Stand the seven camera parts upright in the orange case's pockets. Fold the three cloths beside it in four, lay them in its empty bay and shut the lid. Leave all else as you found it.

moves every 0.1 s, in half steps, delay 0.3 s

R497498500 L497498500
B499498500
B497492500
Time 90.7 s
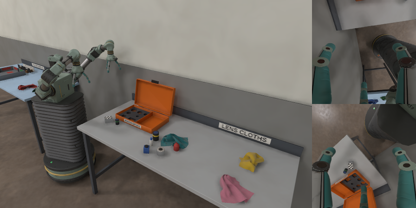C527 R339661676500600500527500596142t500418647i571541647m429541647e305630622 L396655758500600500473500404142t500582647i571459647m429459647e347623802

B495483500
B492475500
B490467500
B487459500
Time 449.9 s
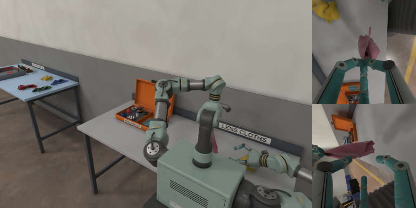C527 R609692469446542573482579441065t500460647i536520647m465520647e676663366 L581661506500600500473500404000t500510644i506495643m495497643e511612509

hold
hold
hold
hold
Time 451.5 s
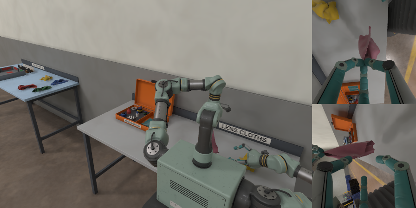C527 R609692469446542573482579441065t500460647i536520647m465520647e676663366 L581661506500600500473500404000t500510644i506495643m495497642e511612509

hold
hold
hold
hold
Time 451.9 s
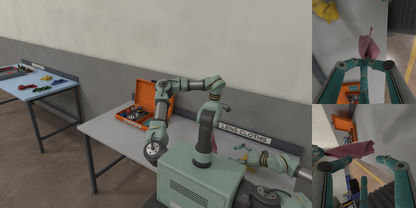C527 R609692469446542573482579441065t500460647i536520647m465520647e676663366 L581661506500600500473500404000t500510644i506495643m495497642e511612509

hold
hold
hold
hold
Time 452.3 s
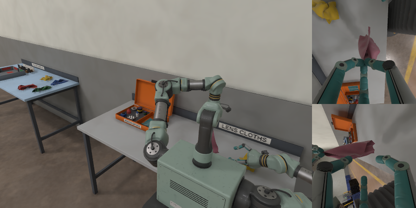C527 R609692469446542573482579441065t500460647i536520647m465520647e676663366 L581661506500600500473500404000t500510644i506495643m495497642e511612509

hold
hold
hold
hold
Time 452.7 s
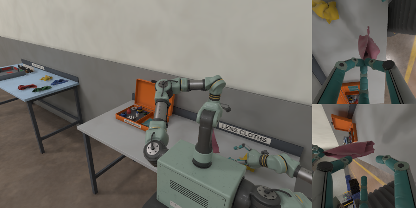C527 R609692469446542573482579441065t500460647i536520647m465520647e676663366 L581661506500600500473500404000t500510644i506495643m495497642e511612509

hold
hold
hold
hold
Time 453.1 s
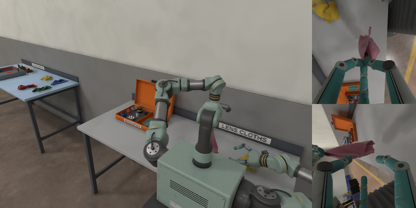C527 R609692469446542573482579441065t500460647i536520647m465520647e676663366 L581661506500600500473500404000t500510644i506495643m495497642e511612509

hold
hold
hold
hold
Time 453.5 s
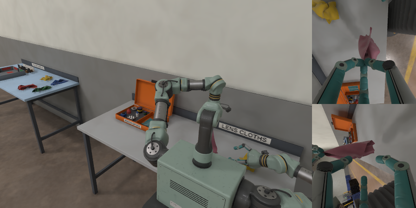C527 R609692469446542573482579441065t500460647i536520647m465520647e676663366 L581661506500600500473500404000t500510644i506495643m495497642e511612509

hold
hold
hold
hold
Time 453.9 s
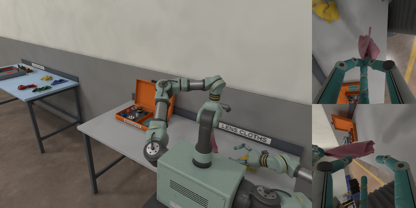C527 R609692469446542573482579441065t500460647i536520647m465520647e676663366 L581661506500600500473500404000t500510644i506495643m495497642e511612509

hold
hold
hold
hold
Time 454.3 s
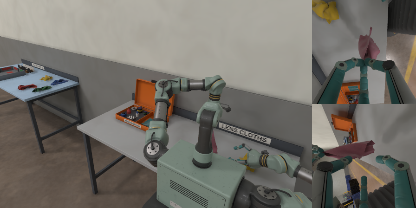C527 R609692469446542573482579441065t500460647i536520647m465520647e676663366 L581661506500600500473500404000t500510644i506495643m495497642e511612509

hold
hold
hold
hold
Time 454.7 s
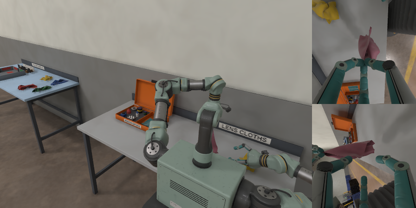C527 R609692469446542573482579441065t500460647i536520647m465520647e676663366 L581661506500600500473500404000t500510644i506495643m495497642e511612509

hold
hold
hold
hold
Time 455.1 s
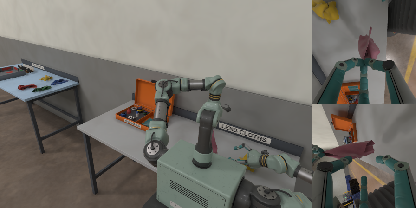C527 R609692469446542573482579441065t500460647i536520647m465520647e676663366 L581661506500600500473500404000t500510644i506495643m495497642e511612509

hold
hold
hold
hold
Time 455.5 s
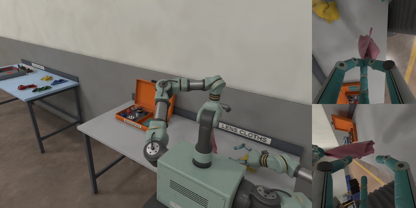C527 R609692469446542573482579441065t500460647i536520647m465520647e676663366 L581661506500600500473500404000t500510644i506495643m495497642e511612509

hold
hold
hold
hold
